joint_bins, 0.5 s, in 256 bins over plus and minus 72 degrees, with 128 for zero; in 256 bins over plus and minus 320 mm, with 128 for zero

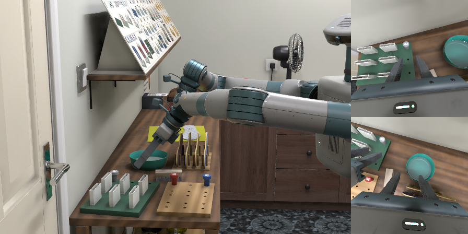R joints 88 50 -69 116 73 -101 70, 634 -283 948, 42 -7 -91, -16 -99 0, 64. L joints 102 5 -102 86 66 -62 70, 744 -133 900, 58 -22 -78, -36 -93 -1, 46. Torso joints 561. Base. Camera 931 1588 1446, -17 -96 -22, -98 18 -1

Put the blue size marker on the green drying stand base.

128 128 128 128 128 128 128 128 136 138 132 170 140 111 156 92 128 128 128 128
